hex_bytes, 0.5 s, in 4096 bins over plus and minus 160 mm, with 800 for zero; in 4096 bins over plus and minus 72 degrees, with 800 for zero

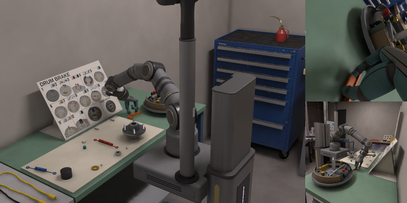R -131 816 1806, 8 99 -12, 79 1 61, 11, tips 13 22 105, 13 54 105, 6 37 55. Base. Camera 1689, -1 38 92, 100 3 0

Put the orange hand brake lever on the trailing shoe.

7B07F77D37C87FE67DFFF8008008008008008008018017F1800800800
